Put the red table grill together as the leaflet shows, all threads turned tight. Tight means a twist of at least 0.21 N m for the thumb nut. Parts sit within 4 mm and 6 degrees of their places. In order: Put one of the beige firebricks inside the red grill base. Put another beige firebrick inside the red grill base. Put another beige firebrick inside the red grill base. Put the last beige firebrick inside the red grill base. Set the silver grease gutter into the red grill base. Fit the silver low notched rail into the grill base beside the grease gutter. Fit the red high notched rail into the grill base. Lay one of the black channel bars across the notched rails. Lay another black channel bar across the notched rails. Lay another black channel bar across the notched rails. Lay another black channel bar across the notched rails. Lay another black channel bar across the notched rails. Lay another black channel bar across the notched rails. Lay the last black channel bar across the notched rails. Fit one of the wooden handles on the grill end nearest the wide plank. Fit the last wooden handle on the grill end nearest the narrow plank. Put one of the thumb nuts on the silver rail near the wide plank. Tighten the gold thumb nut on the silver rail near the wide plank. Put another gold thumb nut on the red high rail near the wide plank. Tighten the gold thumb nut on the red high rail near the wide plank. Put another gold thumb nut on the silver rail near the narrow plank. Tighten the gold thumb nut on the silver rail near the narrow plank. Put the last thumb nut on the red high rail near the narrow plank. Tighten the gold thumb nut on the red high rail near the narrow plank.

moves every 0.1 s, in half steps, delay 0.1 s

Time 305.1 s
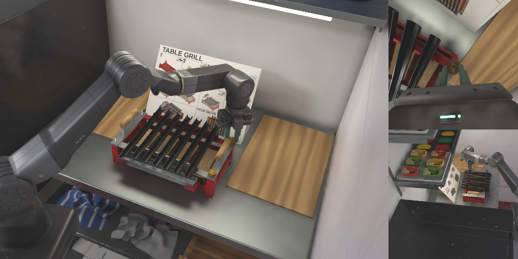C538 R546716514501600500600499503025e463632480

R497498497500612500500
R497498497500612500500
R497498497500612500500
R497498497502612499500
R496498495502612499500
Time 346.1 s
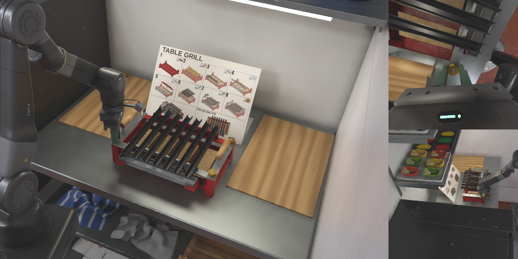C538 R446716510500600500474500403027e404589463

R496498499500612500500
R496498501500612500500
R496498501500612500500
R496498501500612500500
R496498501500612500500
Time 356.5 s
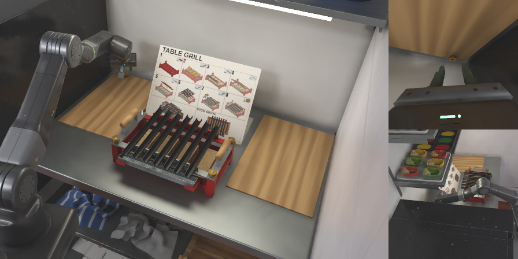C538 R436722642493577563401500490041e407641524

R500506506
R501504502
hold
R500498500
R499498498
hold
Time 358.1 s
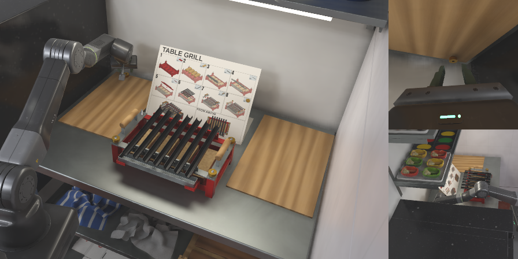C538 R436729647493577564401500490041e407653530

R496534527502500499500
R497520516
R497508509
R499506504
hold
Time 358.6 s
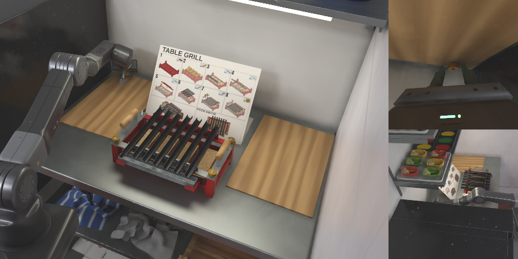C538 R435737654493576564401500490041e407663533

hold
R499498498500500500460
hold
R497500499
hold
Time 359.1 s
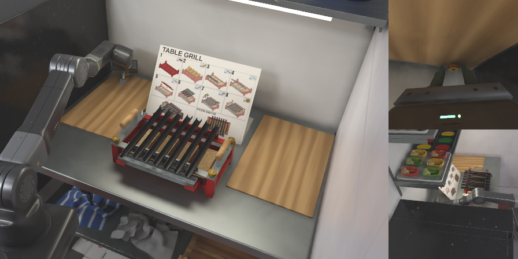C538 R435737654493577564401500490041e407663533

hold
hold
hold
hold
hold
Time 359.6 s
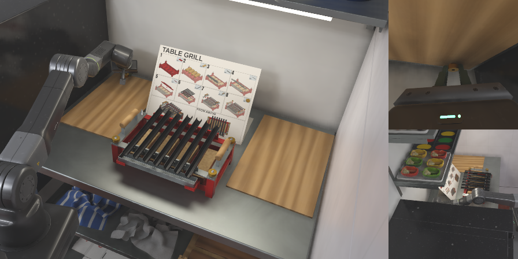C538 R435737654493577564401500490025e407663533

hold
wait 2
R499468498
R501436496500498500500
R503408484497490499500
R506402468495484497500
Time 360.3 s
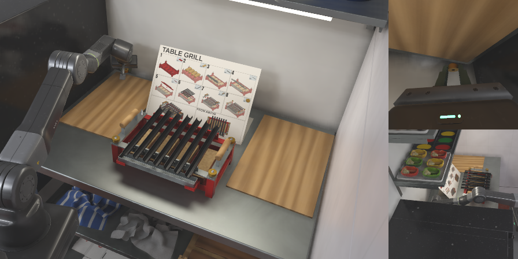C538 R435726653492577563401500487025e407657531

R510404448496480499500
R516418427496478499500
R523436410497478499500
R524454401497480499500
R528468394496480501500
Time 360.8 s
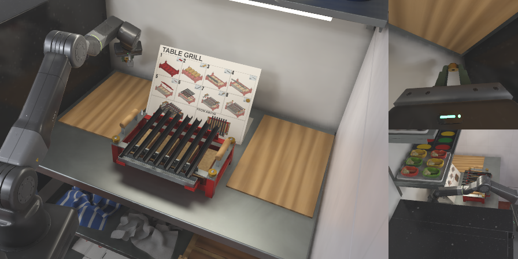C538 R440706633482579559405501469025e412632518

R530476391496478501500
R530484391498478501500
R527490390498478501500
R527492390498478501500
R529492389498478501500
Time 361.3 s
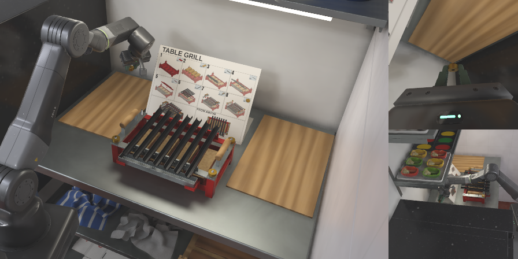C538 R448702605470580553413500450025e419616502

R529492389500480500500
R529494389501480502500
R529494389501478502500
R530496391501478502500
R529500389501478502500
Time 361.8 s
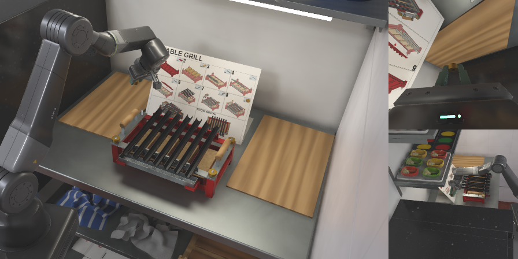C538 R456700576460579547424500435025e425607488

R530504391501480504500
R526514399503480503500
R522524413503482501500
R514528445501488502500
R505528475
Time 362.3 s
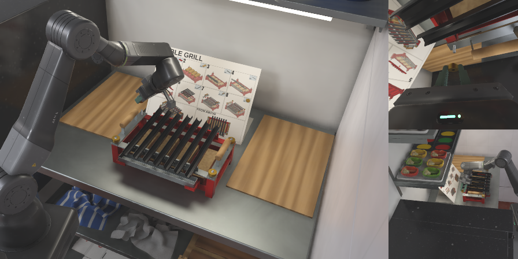C538 R463705552451577542436500423025e431606480

R498520494500498500500
R497510497
R497504497
R499502498
hold
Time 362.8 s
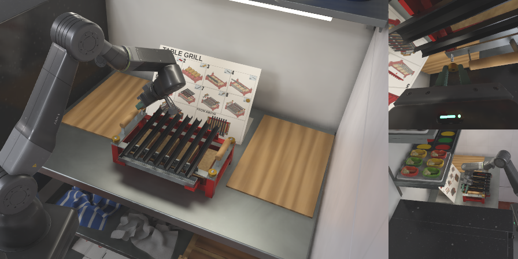C538 R463708551450577541436500423025e433607481

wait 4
R496498499
hold
hold
hold
R497506499
R499514498
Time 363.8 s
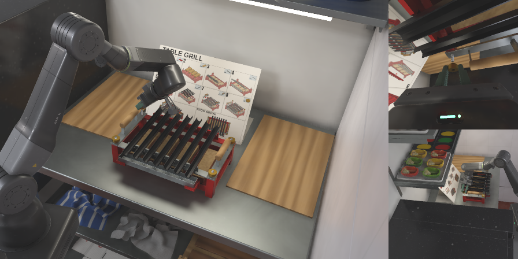C538 R463708552451577541436500423025e433607481

R499516498
R497514499500498500500
hold
R497500499500500500500
hold
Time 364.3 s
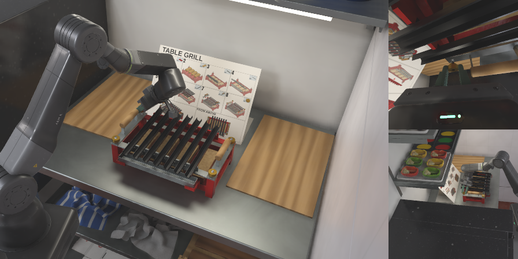C538 R463712552450576541437500422025e434609482

hold
R499508498
R499516498
R497512497
hold
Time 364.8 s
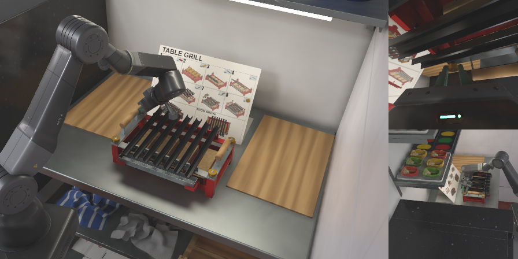C538 R463714552450576541437500423025e435610483

hold
R497502497500500500511
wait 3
R497498499
hold
hold
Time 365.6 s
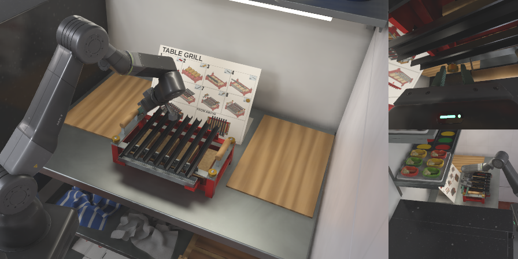C538 R463715551450576541437500423036e435610483

R497500499492500490500
R499502498485500480500
R497500499481500475500
R499500498479500475500
R499500498479500475500
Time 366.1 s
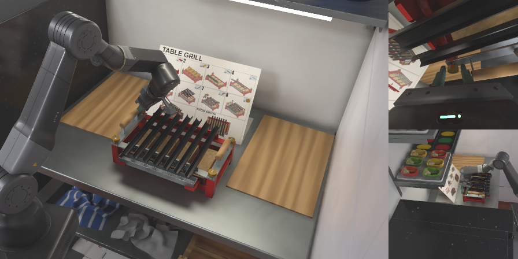C538 R463715551463588530437500423036e428607484

R499500498479500475500
R499498496481500475500
R499498496481500475500
R499498498481500475500
R497500499479500475500
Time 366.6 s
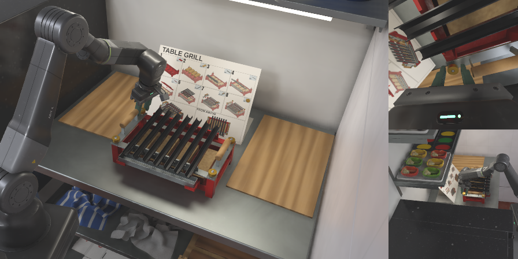C538 R464715551485598513437500423036e420605487

R499498496479500475500
R499498496482492477500
R499498498491458484500
R499498498498418494500
R499498498500400500500
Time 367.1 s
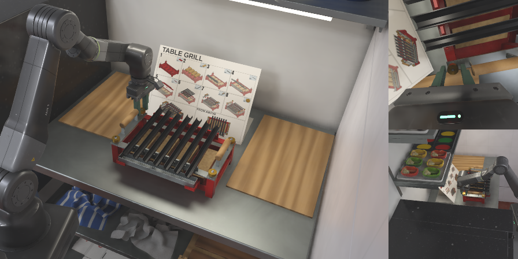C538 R464715551500600500464500407036e416605490

R499498498500396500500
R497500499500396500500
R497498499500396500500
R497498499500396500500
R499498498500396500500
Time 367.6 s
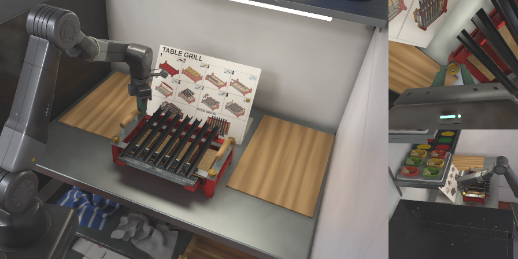C538 R464715551500600500556500417036e416605490

R499498498500396500500
R499498498500394500500
R497498499500394500500
R497500499500396500500
R497500499500396500500
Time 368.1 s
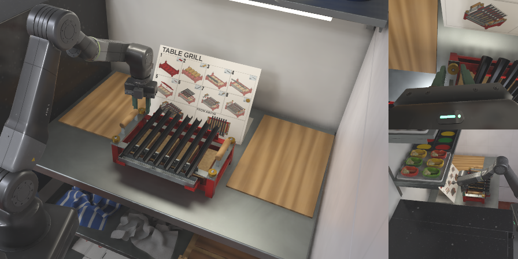C538 R464715551500600500600500500036e416606490

R499498498500396500500
R499498498499396498500
R499498498501396497500
R497498499500396500500
R497498499500396500500
